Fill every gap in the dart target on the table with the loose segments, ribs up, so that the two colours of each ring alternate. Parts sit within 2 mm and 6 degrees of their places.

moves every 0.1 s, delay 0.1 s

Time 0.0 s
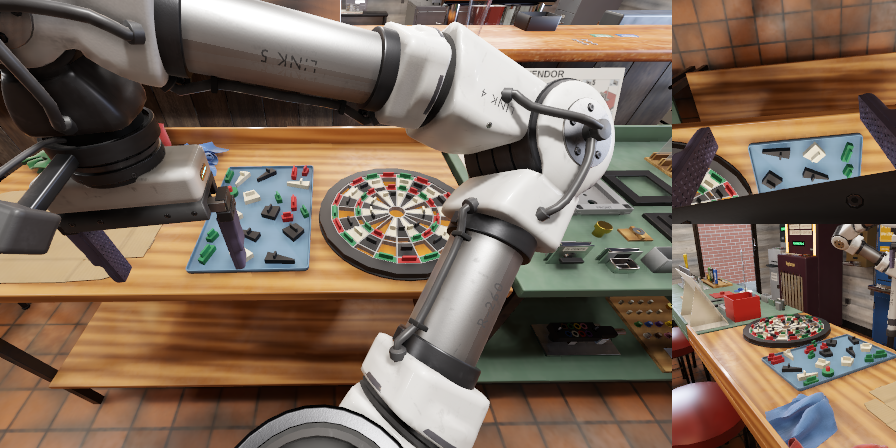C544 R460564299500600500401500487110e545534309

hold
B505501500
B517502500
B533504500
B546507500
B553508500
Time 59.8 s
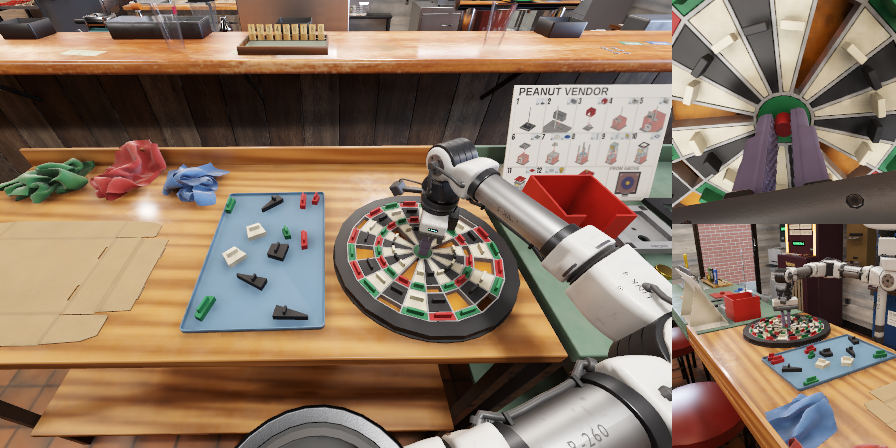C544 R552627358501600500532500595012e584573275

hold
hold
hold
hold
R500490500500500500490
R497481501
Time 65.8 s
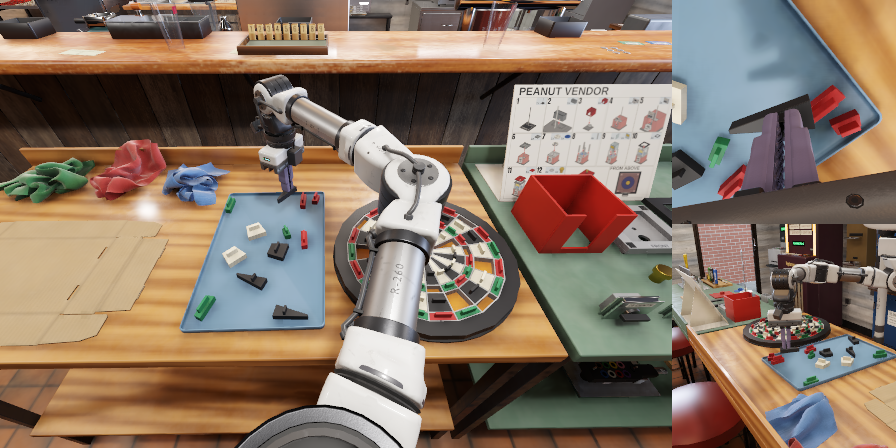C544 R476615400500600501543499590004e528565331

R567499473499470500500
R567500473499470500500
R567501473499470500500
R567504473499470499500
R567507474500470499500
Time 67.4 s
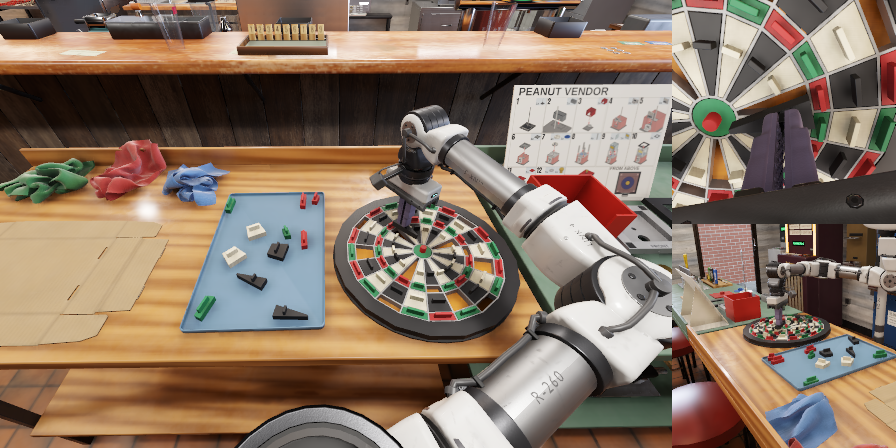C544 R542620372501600500441501581004e577572291

R500517500
R500515500
R500511500
R500508500500500501514
hold
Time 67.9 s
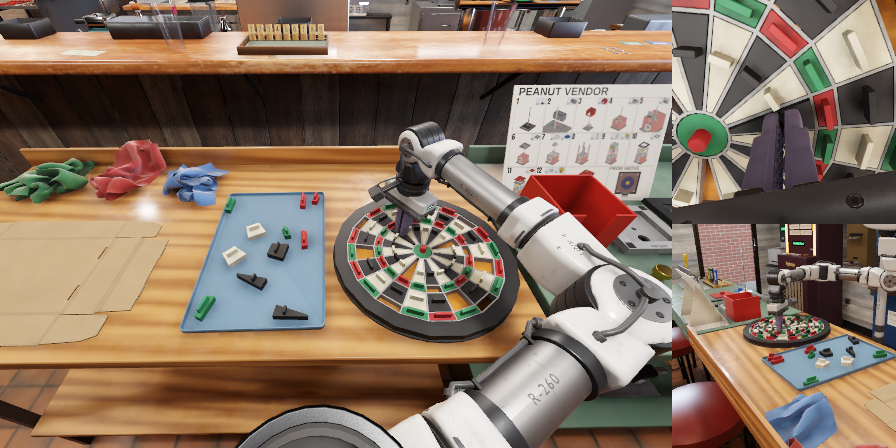C544 R542627372500600500441500581004e578575290

R500501500500500500500
hold
hold
hold
R500491500
R498482500
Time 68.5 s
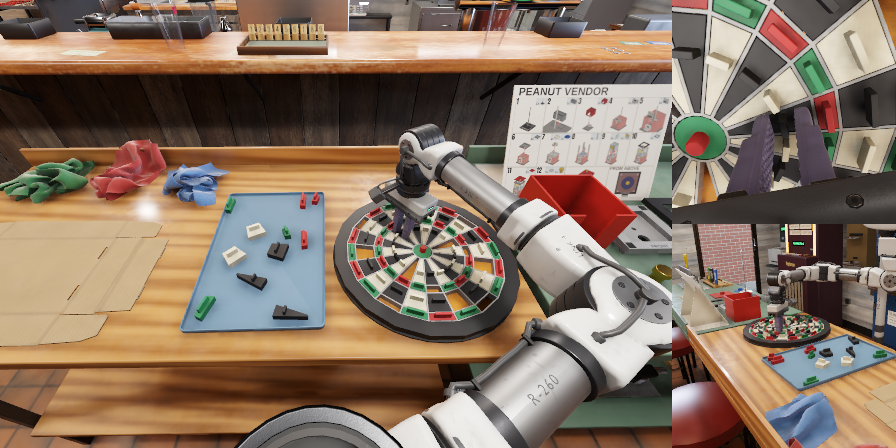C544 R542627372500600500441500581018e578575290

R488478501
R474481501500501500500
R457487502500503500500
R445492503500503500500
R439496503500503500500
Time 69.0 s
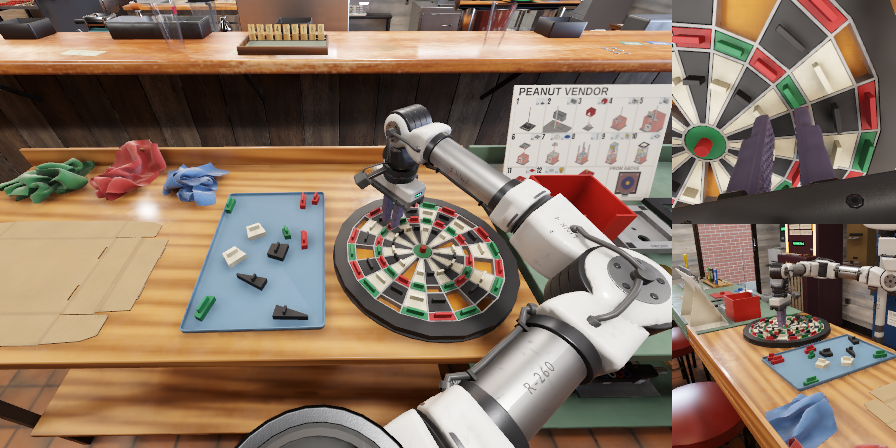C544 R531618373500600500443500582018e575570295

R438499503500503500500
R438500503500503500500e473500531
R438500503500503500500
R438501503500503501500
R438501503500503501500
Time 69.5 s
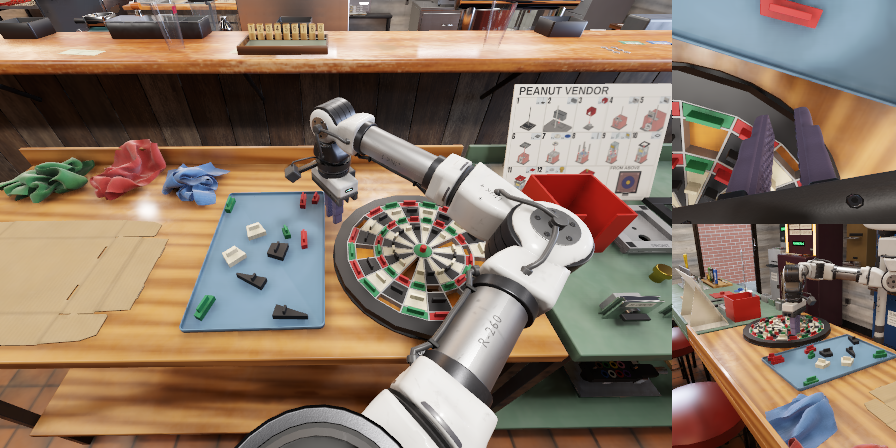C544 R498617375501600500448501585018e561568311

R439503503500503500500
R439505503500503500500
R439507503500503500500
R444508503500503500500
R459507502501502501500
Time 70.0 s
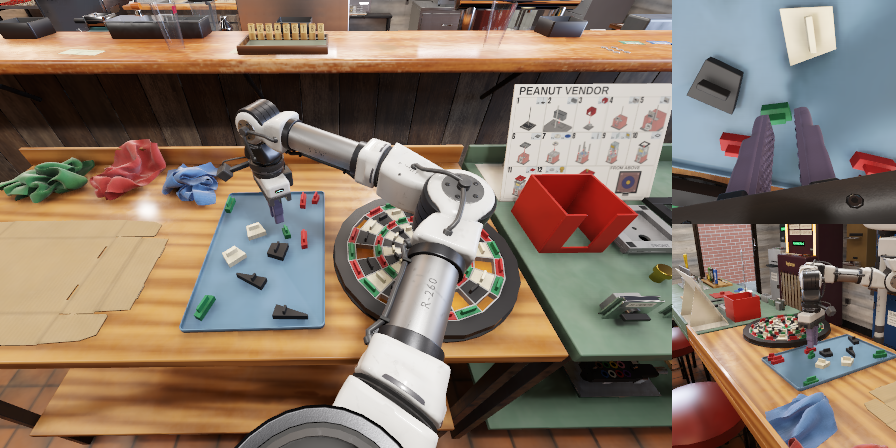C544 R465619377501600500453501588018e539567327

R476505501501501501500
R490502500
R497501500
hold
hold
